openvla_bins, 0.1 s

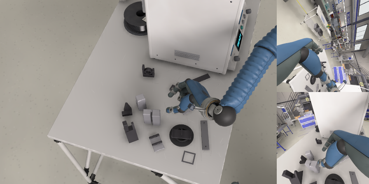R 148 42 1408, -60 32 73, 16 -85 50, 30, tips 26 35 198, 27 114 200, 11 70 119, -18 64 106. L 229 348 1016, -30 -81 50, 84 -47 -27, 154, tips 26 17 196, 37 -167 199, 7 -168 200, -22 -169 194. Camera 2386, -9 -52 -85

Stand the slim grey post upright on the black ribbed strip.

123 135 127 127 127 127 51 128 128 128 128 128 128 128 128 128 128 128 128 128 128 128 128 128 128 255 128 128 128 128 128 128 128 128 128 128 128 128
